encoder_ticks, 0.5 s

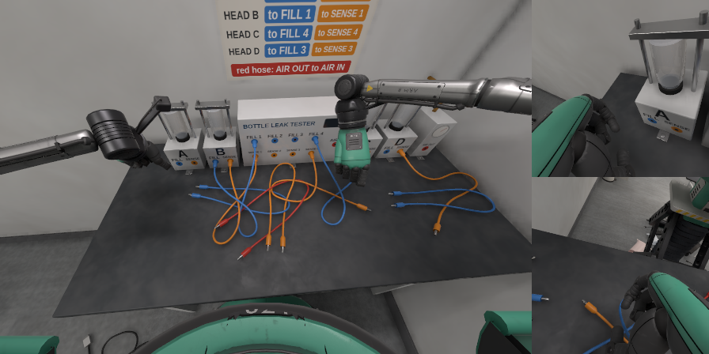R joints 103 41 -112 87 -67 104 62, 427 -248 969, 8 -33 -94, -97 17 -15, 13, tips 17 27 107, 17 67 108, 6 43 74, -10 40 66, -22 39 59. L joints 86 74 -92 128 42 -84 119, 462 292 978, 21 -16 -96, -58 -82 1, 14, tips 17 -27 107, 17 -67 108, 6 -44 74, -10 -40 66, -21 -39 59. Torso joints 301. Base. Head 0 47. Camera 109 0 1350, 63 0 -78, 0 -100 0
3218,2509,776,3043,1282,3228,2749,13,17,27,107,17,67,108,6,43,74,-10,40,66,-22,39,59,3023,2895,996,3509,2528,1087,3399,14,17,-27,107,17,-67,108,6,-44,74,-10,-40,66,-21,-39,59,301,0,0,2048,2049,2583

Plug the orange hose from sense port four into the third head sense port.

3158,2567,748,3014,1333,3132,2842,13,17,27,107,17,67,108,6,43,74,-10,40,66,-21,40,59,3022,2895,996,3508,2527,1088,3399,14,17,-26,106,17,-67,107,6,-44,74,-10,-40,66,-21,-39,59,301,0,0,2048,2049,2583
